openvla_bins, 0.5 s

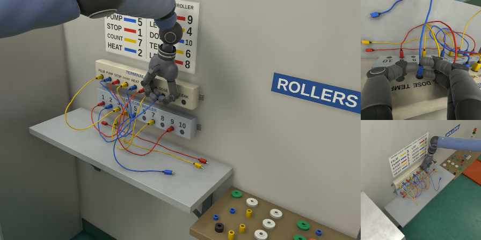R -82 -76 1279, -20 77 61, -79 -49 37, 4, tips 0 -16 159, 15 7 160, -15 14 160. Base. Camera 697, 5 -90 -43

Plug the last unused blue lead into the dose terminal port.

129 125 129 112 124 138 0 128 128 128 128 128 128 128 128 128 128 128 128
